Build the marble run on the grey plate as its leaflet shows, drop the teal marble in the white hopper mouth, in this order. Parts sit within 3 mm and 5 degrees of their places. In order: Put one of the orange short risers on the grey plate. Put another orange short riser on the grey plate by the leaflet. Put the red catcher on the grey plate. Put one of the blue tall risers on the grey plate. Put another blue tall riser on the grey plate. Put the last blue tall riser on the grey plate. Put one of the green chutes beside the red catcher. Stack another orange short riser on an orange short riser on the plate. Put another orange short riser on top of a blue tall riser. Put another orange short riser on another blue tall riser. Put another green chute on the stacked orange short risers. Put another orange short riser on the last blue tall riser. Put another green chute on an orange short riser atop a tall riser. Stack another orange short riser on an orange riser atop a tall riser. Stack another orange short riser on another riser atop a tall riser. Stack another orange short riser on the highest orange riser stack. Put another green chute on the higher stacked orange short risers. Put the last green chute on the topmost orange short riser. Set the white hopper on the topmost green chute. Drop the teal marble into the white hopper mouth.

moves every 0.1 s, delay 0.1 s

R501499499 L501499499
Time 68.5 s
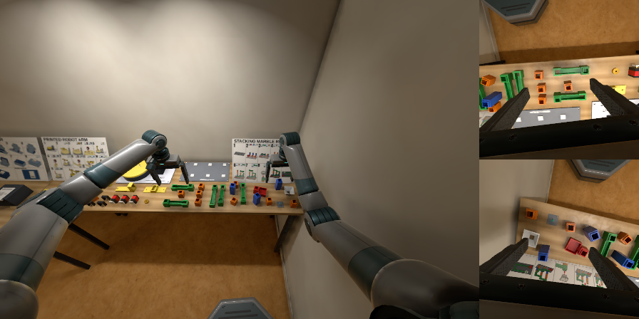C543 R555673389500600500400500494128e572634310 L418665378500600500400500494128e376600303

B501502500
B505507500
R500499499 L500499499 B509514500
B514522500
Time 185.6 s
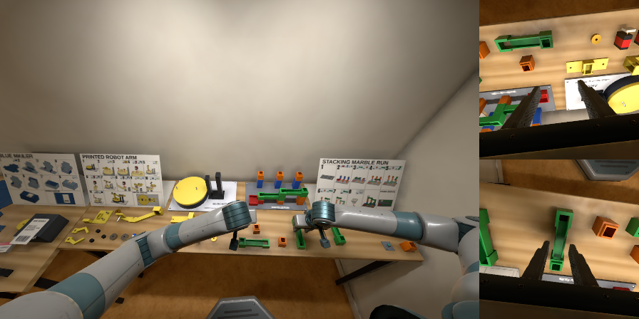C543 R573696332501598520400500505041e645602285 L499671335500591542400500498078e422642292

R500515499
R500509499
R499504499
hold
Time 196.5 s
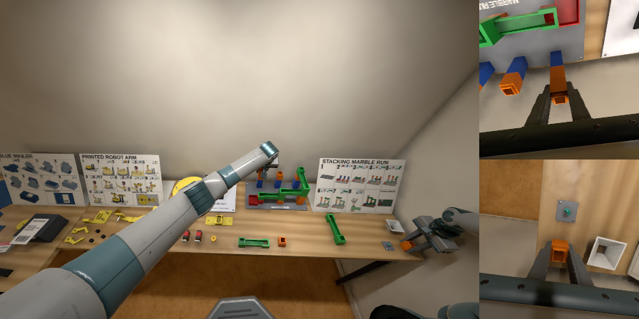C543 R693703315500600500504500600031e662577261 L531671404501590543400500503031e465611320

R493451501500498500500
R483438504500495500500 L498495498
R465438509500490500500 L498485498e500491505
R446447514500485501500 L498472498
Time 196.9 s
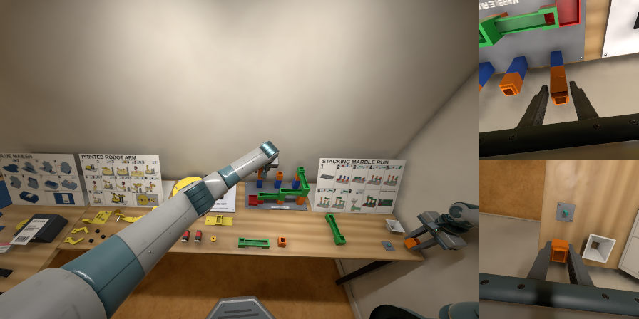C543 R691692316500600500502500600031e664568256 L531671404501591542400500503045e465611319

R431461519500481501500 L499453498
R423472523500478501500 L501440494
R420478526500477500500 L504439478499501500500
R419480529500476500500 L508451459
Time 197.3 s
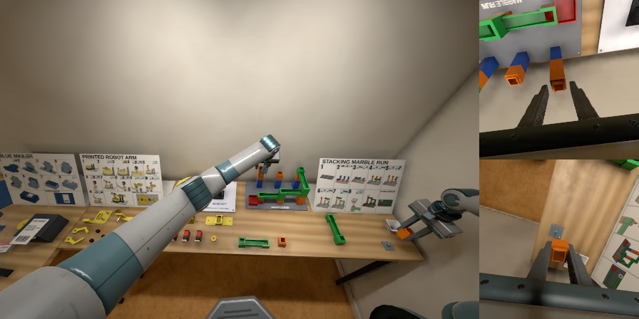C543 R674678321500600500485500599031e666561252 L531660404502590543400500503045e463607322

R420481532500476500500 L512479441500502500500e493515494
R422480535500476501500 L514505430500502500500
R423482539500476501500 L516525425500502500500
R426481544500476500500 L516534423499502500533
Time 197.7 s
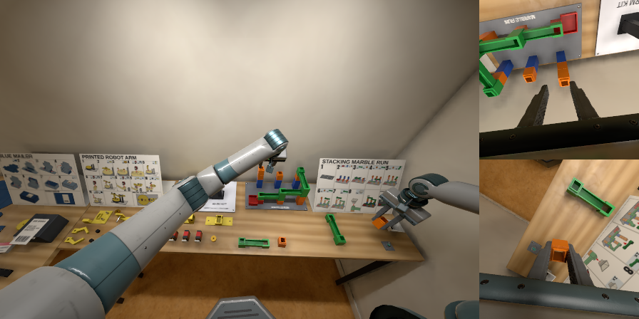C543 R649673331500600500460500592031e665565257 L534649390502590543400500505045e460610321

R428482547500476500500e482529551 L517538423499503500500
R430481550500476500500e478527556 L517539423
R431482552500476500500 L517539423499503500500
R432481553500476500500 L517538422e506534467
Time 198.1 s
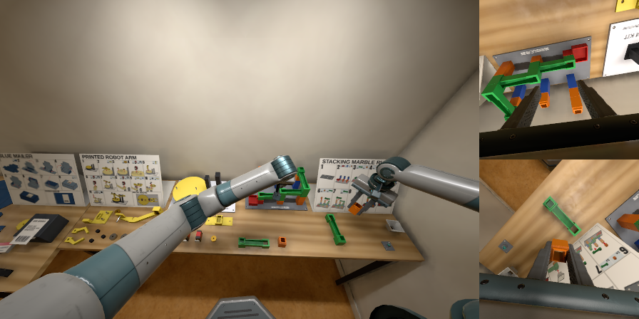C543 R627668345500600500438500579031e660574271 L540660367503590543400500508078e459623312

R432482554501476500500 L516538422500502500500
R433481554501476500500 L516538423500502500500
R433482554501476500500 L516539425500503500500
R433481553501476500500 L516539429e510527464
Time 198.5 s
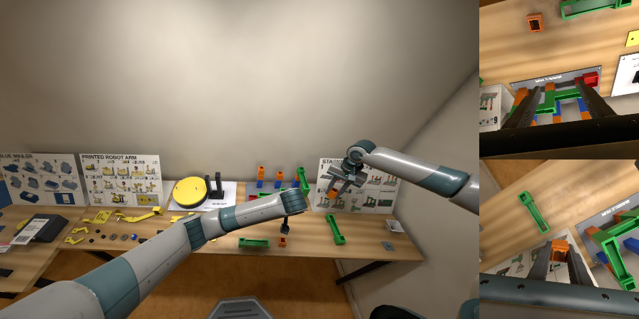C543 R607663361500600500420500560031e650581290 L545673344504590543400500510078e461634301

R433481553501476500500 L513538441e508522469
R432481554501476499500 L509534455499502500500
R433482554501476499500 L505523472
R432483554501476499500e436496557 L502513485
